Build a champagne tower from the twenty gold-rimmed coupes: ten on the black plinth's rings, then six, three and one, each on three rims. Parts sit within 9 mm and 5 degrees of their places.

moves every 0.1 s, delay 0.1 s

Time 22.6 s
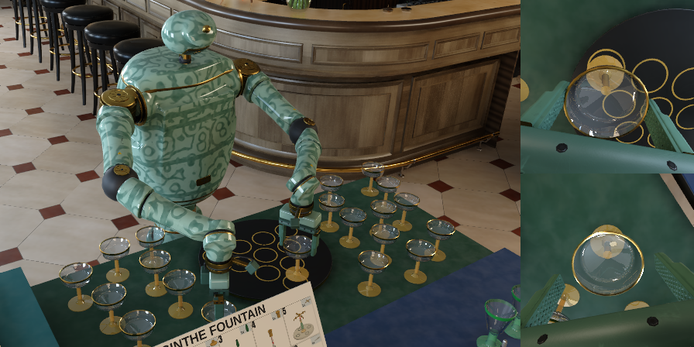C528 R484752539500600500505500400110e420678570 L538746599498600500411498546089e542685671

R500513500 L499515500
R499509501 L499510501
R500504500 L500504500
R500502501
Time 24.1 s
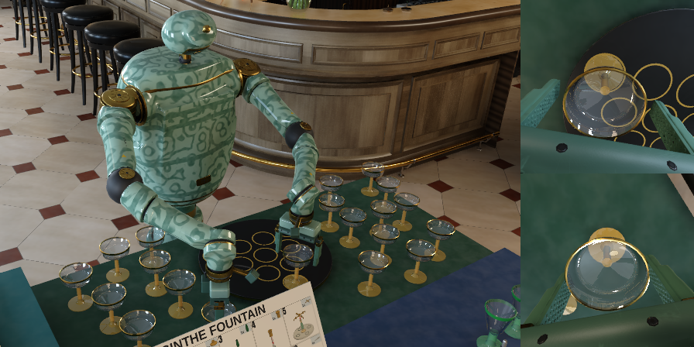C528 R484756539500600500505500400087e422680571 L538751598497600500411497545110e540688670

R504469512 L512471512
R508474522 L523479523
R512483530 L533490533500500500500
R515491535 L538499539
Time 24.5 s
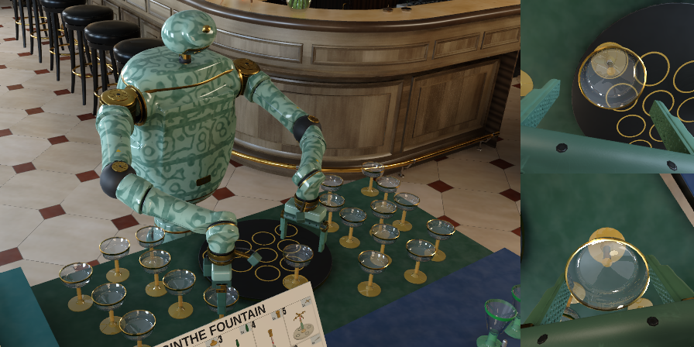C528 R486746543500600499505499400087e420675569 L543741603497600500411498546110e547684675

R515495537 L539501539
R515496537 L538502538
R515495536e511494502 L538502538501500499500
R515495536e513494502 L538502539
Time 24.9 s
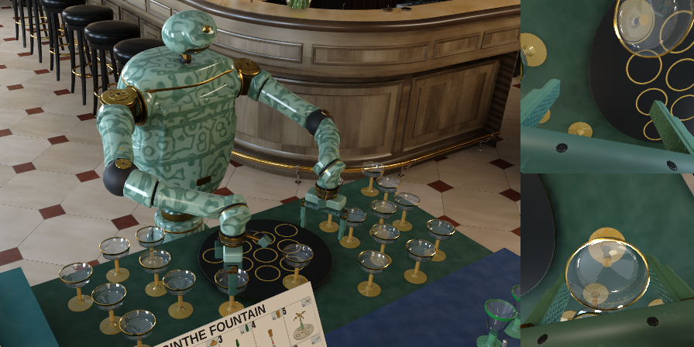C528 R492743558500600499505499400087e422673569 L559741618497600499411498546110e558685691

R514496536e514496503 L538501539
R514496536 L538502538
R515495536 L538501538
R515496536 L538502538
